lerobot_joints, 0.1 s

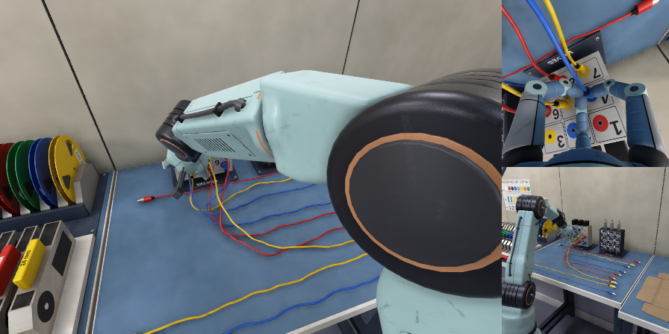R joints -22 12 92 -37 29 12, 612 177 97, 66 1 -75, 61 57 55, 7, tips 0 -11 129, 10 12 133, -8 -3 129. Torso joints 107. Base. Head -18 38. Camera 73 185 488, 75 -24 -61, -31 -95 0
{"j1.pos": -22.3, "j2.pos": 11.7, "j3.pos": 92.3, "j4.pos": -37.0, "j5.pos": 29.4, "j6.pos": 12.0, "grip.pos": 5, "thumb_x.pos": 0.0, "thumb_y.pos": -10.7, "thumb_z.pos": 129.0, "index_x.pos": 10.1, "index_y.pos": 12.3, "index_z.pos": 132.5, "middle_x.pos": -7.5, "middle_y.pos": -3.0, "middle_z.pos": 128.9, "t1.pos": 107.2, "forward.pos": 0.0, "left.pos": 0.0, "turn_left.pos": 0.0, "pan.pos": -18.0, "tilt.pos": 38.0}

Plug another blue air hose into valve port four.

{"j1.pos": -21.3, "j2.pos": 13.5, "j3.pos": 89.5, "j4.pos": -35.2, "j5.pos": 29.9, "j6.pos": 10.1, "grip.pos": 9, "thumb_x.pos": 0.0, "thumb_y.pos": 6.0, "thumb_z.pos": 116.2, "index_x.pos": -16.5, "index_y.pos": -9.1, "index_z.pos": 102.5, "middle_x.pos": 16.1, "middle_y.pos": -9.5, "middle_z.pos": 105.1, "t1.pos": 107.1, "forward.pos": 0.1, "left.pos": 0.0, "turn_left.pos": 0.0, "pan.pos": -17.9, "tilt.pos": 38.1}
